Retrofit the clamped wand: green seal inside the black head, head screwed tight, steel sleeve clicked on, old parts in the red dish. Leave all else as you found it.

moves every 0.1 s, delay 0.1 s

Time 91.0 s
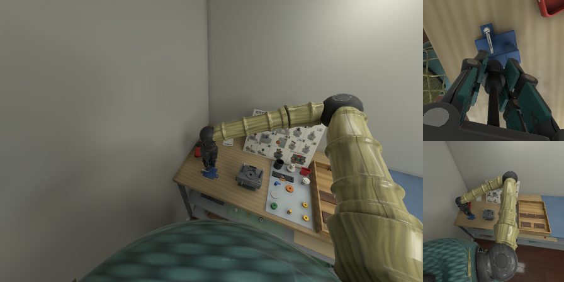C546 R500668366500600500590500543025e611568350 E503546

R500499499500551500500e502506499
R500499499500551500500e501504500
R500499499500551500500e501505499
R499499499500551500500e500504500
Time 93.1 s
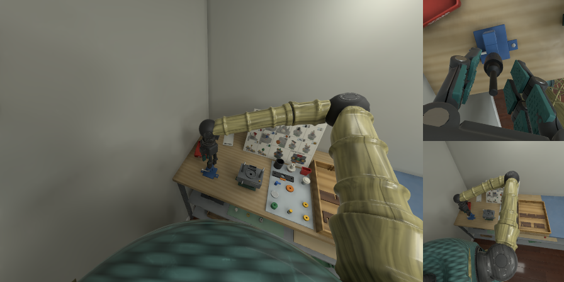C546 R500653366500600501562501422044e614563349 E503546

R501455503499495500500e504478495
R505462514499494500500e507481494
R510473526500493500500e508488494
R516483537500491499500e508494495
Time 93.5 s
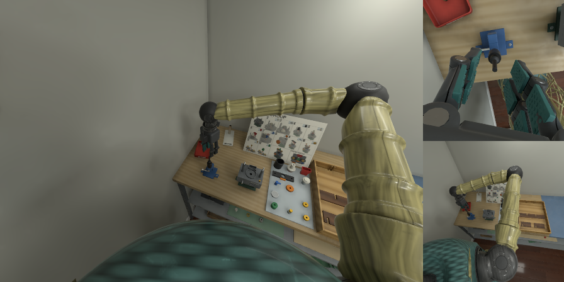C546 R502638370499600500568500427044e616555347 E503546

R520490545500489500500e507498496
R520496548500488500500e505504498
R520500548500488500500e502507500
R520503548500488500500e501509501
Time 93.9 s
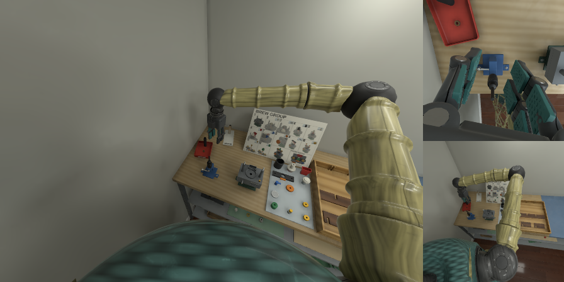C546 R511634392500600499581500441044e619556345 E503546

R520505548501487500500e497508503
R520508547501486499500e495509504
R519510546501486499500e493510505
R519512547501487500500e491511506
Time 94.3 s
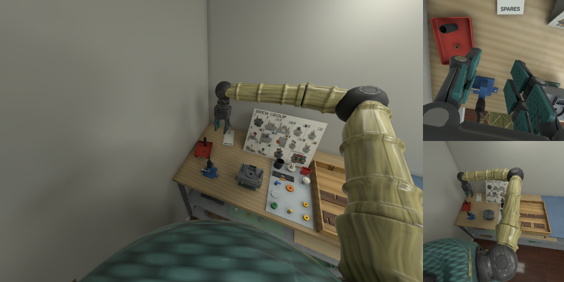C546 R520637413500600499591500458044e617560347 E503546

R519513547501487500500e490511506
R520515546501487500500e487514508
R519516545501487500500e486516508
R518519544502488499500e483516509
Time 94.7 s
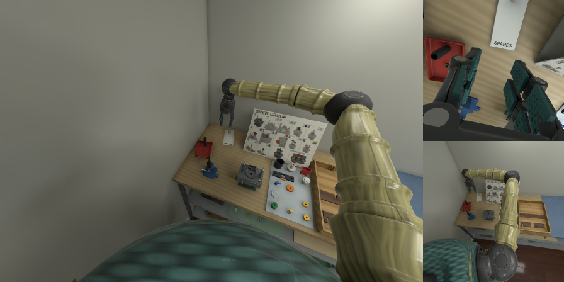C546 R529643433499600499597500477044e611566350 E503546

R518522544502489499500e481518509
R516525541501490500500
R515528536501491500500
R511528527501493499500
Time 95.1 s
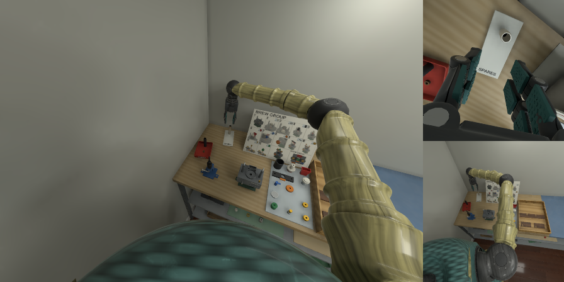C546 R537654451499600499600501493044e602575354 E503546

R506525518502496499500e485518506
R503520509502498499500
R501513503501498500500
hold
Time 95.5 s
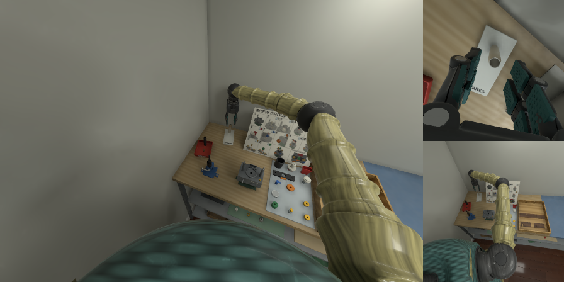C546 R539660456500600500600500498044e597578355 E503546

R499502500
R499500500
hold
R500501500500500500494
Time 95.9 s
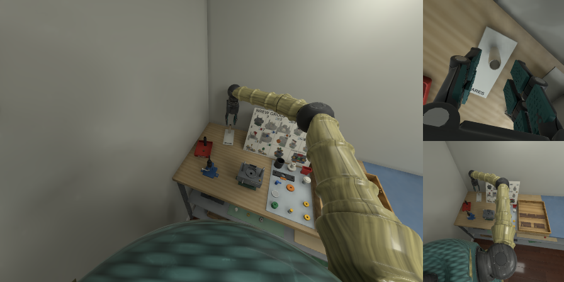C546 R539661456500600500600500498044e597578355 E503546

R500510500
R500521501
R500526501
R500525500e496514500
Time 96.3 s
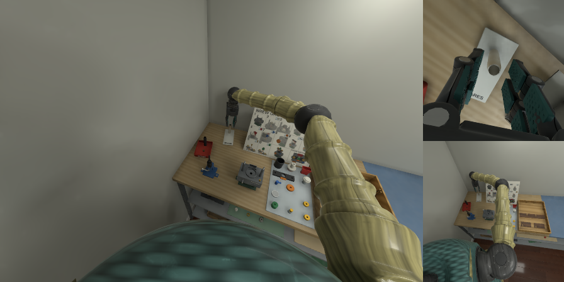C546 R539668457500600499600500498038e596582356 E503546

R499518500e497513500
R499511499
R500506499
R500501500
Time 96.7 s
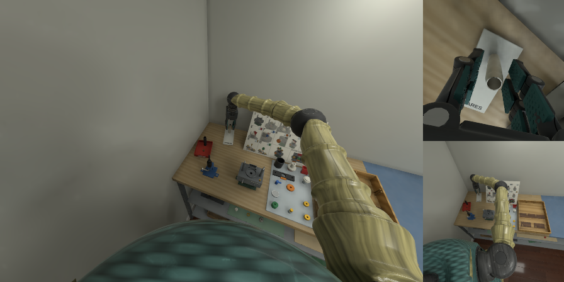C546 R539674457500600500600500498038e595585356 E503546

hold
hold
R500499500500500500462
hold
hold
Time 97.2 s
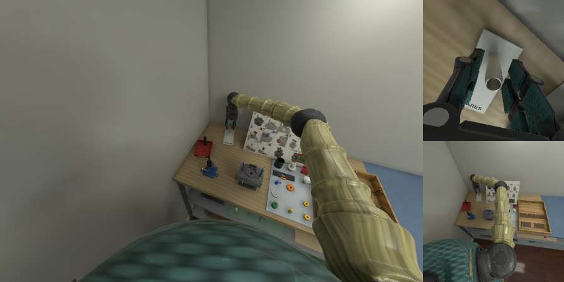C546 R539674457500600500600500498020e595585356 E503546

hold
hold
hold
R499493500
R499484499
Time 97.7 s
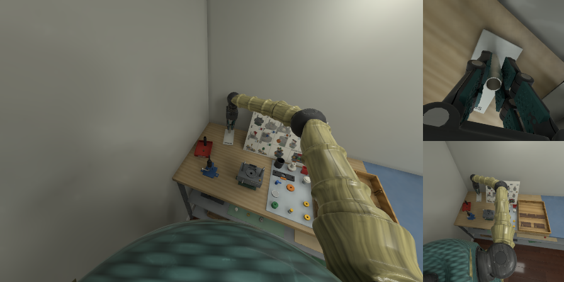C546 R539673457500600500600500498017e595584356 E503546

R499474497
R498468493500498500500e510482498
R493462484500496500500e517479496
R488462473500495500500e522475493
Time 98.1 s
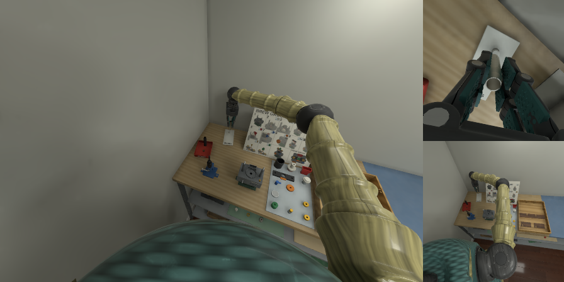C546 R538660454500600501600500501017e600577355 E503546

R485465465499494500500e523476491
R484465462499494500500e522478491
R482473458499494500500e520483491
R481473459499493500500e517481491
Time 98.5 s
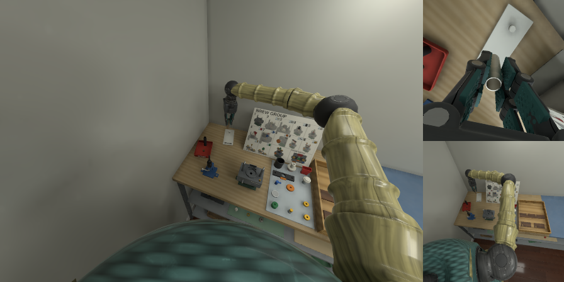C546 R530646437500600501600500510017e610567350 E503546

R482476457498492500500e514483492
R481476456499492500500e512484493
R480478455499492500500e513487492
R480480455499491500500e509488494
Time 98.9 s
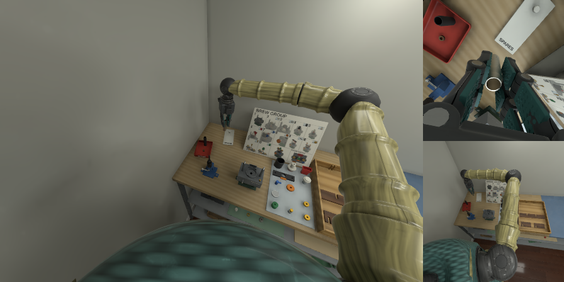C546 R522635418500600501598500522017e616560347 E503546

R480481455499491500500e508487494
R480483454499492500500e504488496
R479485453499492500500e504489496
R479486453499492500500e502490497
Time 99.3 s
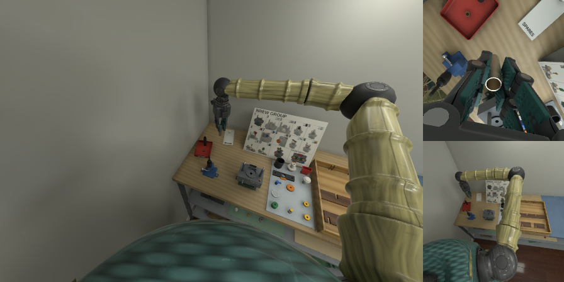C546 R514628399500600501594499534017e619554345 E503546

R479488452498493500500e499491499
R479491452498493500500e497492500
R479496453499494500500e496494501
R480501455499495500500e494498503
